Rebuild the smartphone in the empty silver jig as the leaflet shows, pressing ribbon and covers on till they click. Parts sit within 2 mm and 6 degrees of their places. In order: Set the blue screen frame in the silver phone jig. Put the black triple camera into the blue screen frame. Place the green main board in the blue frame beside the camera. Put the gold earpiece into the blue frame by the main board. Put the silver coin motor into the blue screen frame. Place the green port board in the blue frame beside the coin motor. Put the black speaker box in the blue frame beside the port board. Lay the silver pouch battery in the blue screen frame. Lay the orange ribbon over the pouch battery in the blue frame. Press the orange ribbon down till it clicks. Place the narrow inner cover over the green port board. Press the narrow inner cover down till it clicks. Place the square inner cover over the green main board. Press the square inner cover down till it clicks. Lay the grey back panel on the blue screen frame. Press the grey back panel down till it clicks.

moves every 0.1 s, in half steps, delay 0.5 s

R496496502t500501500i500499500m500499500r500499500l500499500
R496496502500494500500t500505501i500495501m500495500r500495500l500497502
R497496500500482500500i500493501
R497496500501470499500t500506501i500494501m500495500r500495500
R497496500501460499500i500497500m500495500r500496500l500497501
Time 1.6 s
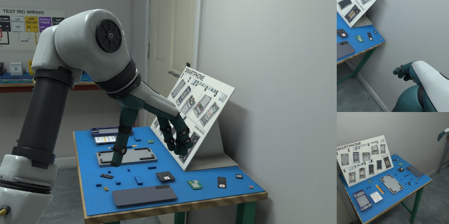C516 R494556385500600500580500560096t515488623i521606624m504606625r487607622l472604602e445573336

R499496501501462499500t500509501i500497500m500498500l500497502
R497496503503472500500t500501500i500501500r500498500
R497496503501486501500i500501500m500499500
R497496503500494500500
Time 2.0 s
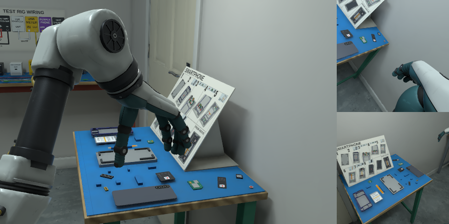C516 R494556385500600500572500569091t515494624i521598625m504601625r487601622l472602604e445570329

hold
hold
hold
hold
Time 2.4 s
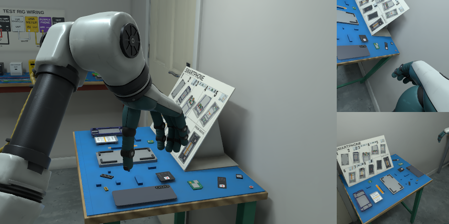C516 R494556385500600501556499583086t515498625i521598626m504599625r488598622l472599605e446564320

hold
R496494502
hold
R496494502
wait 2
B500500501
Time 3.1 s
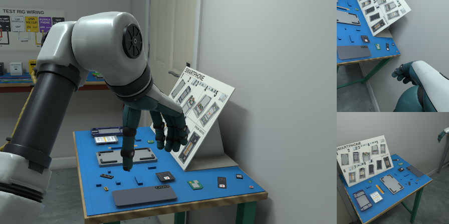C516 R494556385500600501555499583086t515497625i521598625m504598625r488598622l472598605e446564320

B504502507
B511506520
B519511534
B526516547
B532519557
B535521565
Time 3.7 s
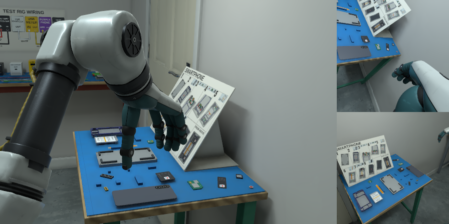C516 R493556386500600501555499584086t515497625i521598625m504598625r488598622l472598605e447564322

B538524571
B539525574
B539525573
B537523569
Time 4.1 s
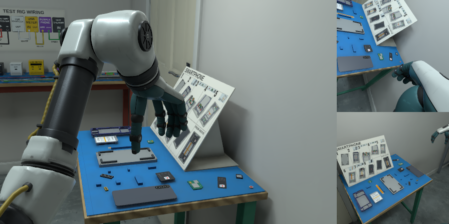C516 R496556412500600501545499589086t515496624i521598625m504598625r488598622l472598605e458565348

B534520562
B529517553
B522513541
B515509528
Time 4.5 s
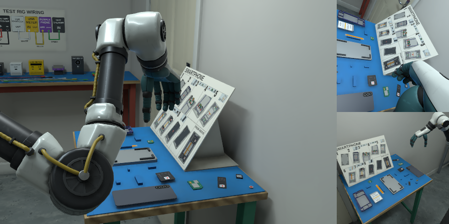C516 R492556461500600501525499597086t515496624i521598625m504598625r488598622l472598605e470564391

B507504514
hold
hold
hold
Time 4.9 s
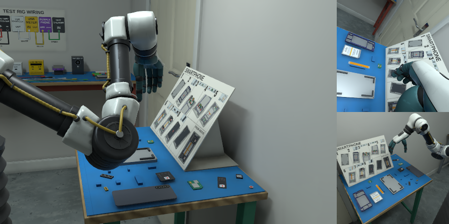C516 R481556501500600500507500600086t515497624i521598625m504598625r488598622l472598605e472564422

hold
hold
hold
hold
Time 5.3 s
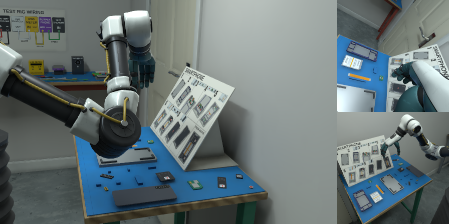C516 R478556508500600501503499600086t515496624i521598625m504598625r488598622l472598605e472563427

hold
hold
hold
E488500
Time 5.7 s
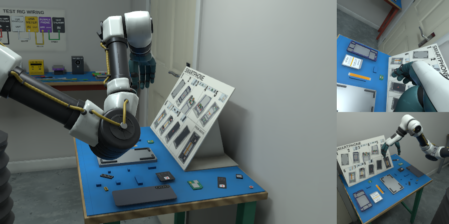C516 R478556508500600501503499600086t515496624i521598625m504598625r488598622l472598605e472564428

E461501
E428501
E402502
E394502
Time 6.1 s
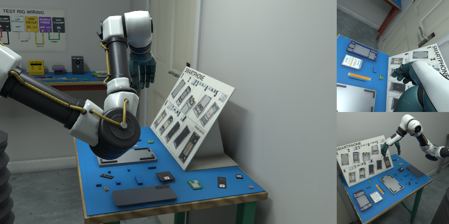C516 R478556508500600501503499600086t515496624i521598625m504598625r488598622l472598605e472564428

E407502
E437501
hold
hold
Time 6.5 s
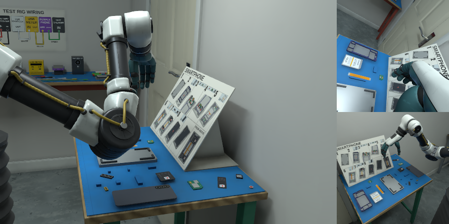C516 R478556508500600501503499600086t515496624i521598625m504598625r488598622l472598605e472564428

hold
hold
hold
hold
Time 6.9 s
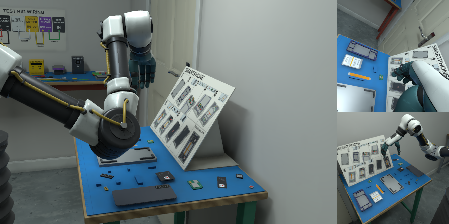C516 R478556508500600501504499600086t515496624i521598625m504598625r488598622l472598605e472564428

R492508516500498500500
R485522537500496500500
R477538563500494500500
R470552581501490498500
R465560590500488497500
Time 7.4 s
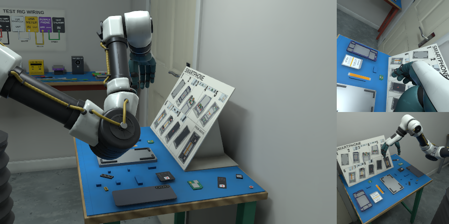C516 R478556508500600501503499600086t515496624i521598625m504598625r488598622l472598605e472564428

R467562592500486497500
R465562593501484498500
R467564594501482498500
R466564596501482498500
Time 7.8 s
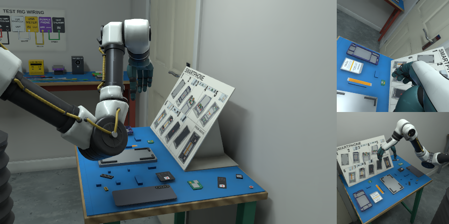C516 R474564521499600501499499600086t515496624i521598625m504598625r488598622l472598605e457575447

R464564597501482498500
R464564597501484498500
R468562593503486497500
R470556584504488498500
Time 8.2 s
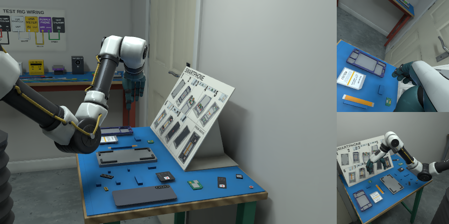C516 R467579541499600501487499599086t515496624i521598625m504598625r488598622l472598605e439578465

R475548572503492500500
R482532550503496500500
R491516526
R497504510
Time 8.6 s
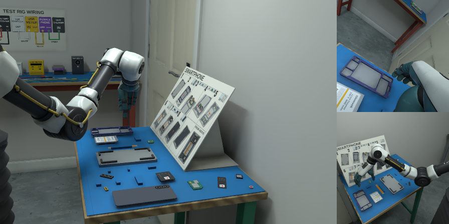C516 R460593562499600500475500597086t515496624i521598625m504598625r488598622l472598605e429572477

R497498503501500498500
hold
hold
R490510490
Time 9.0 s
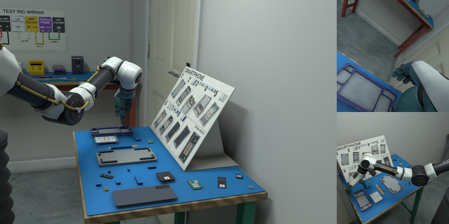C516 R456601574499600501470499595086t515496624i521598625m504598625r488598622l472598605e426565484

R484524482
R481536482
R486538489
R492532494
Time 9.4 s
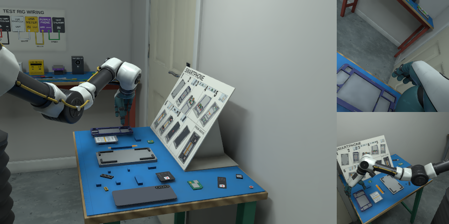C516 R456601574500600501470499595086t515496624i521598625m504598625r488598622l472598605e426565484

R497520497
R497508497
hold
hold
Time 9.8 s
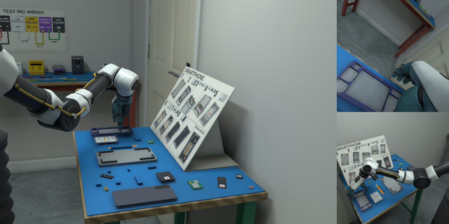C516 R453609571500600501470499595086t515496624i521598625m504598625r488598622l472598605e424571480

R497496500
hold
hold
R498498499t500505500i500495500m500495500r500495500l501498501
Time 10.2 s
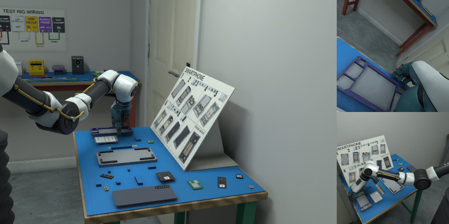C516 R453612571500600501470499595086t515496624i521598625m504598625r488598622l472598605e424572480

hold
Rt500504500i500496500m500495500r500495500l500498501
Rt500504500i500496500m500495500r500495500l500496502
Rt500504500i500496500m500495500r500495500
Rt500499500i500496500m500495500r500495500l500496502
Rt500503500i500499500m500499500l500494502
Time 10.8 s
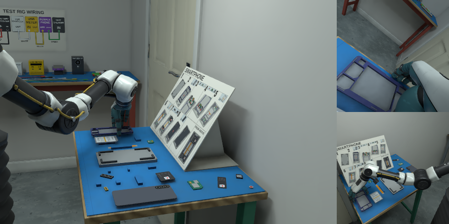C516 R453612571500600501470499595078t515500625i521593626m504594625r488594622l472597606e424572480

Rt500510501i500498501r500499500
Rt500517501i500496501m500499500
Rt500517500i500494500m500497500r500499500
Rt499514500i500493500
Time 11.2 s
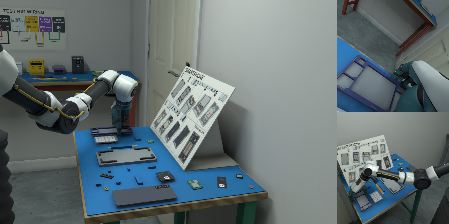C516 R453612571500600501470499595074t516501624i521590625m504589625r488589622l472593608e424572480

Rm500495500
Ri500492500
R497490497
R498482496
